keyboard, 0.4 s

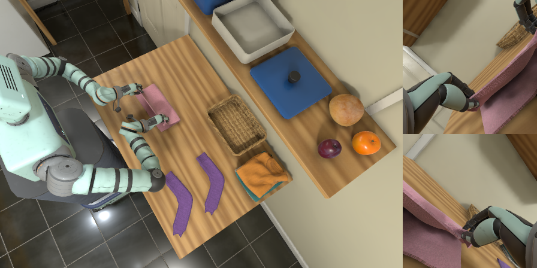R -100 1167 448, 41 88 25, 80 -48 37, 1, tips 14 35 103, 19 48 105, 3 48 105. L -228 1166 608, 45 85 28, -71 53 -47, 0, tips 13 -31 105, 18 -43 106, 3 -41 105. Base. Camera 1221, 7 95 31, 100 -8 0

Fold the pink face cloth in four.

R> a10 f21 s8 i4 e2 l3 x1 L> a12 f22 s9 i2 q1 l4
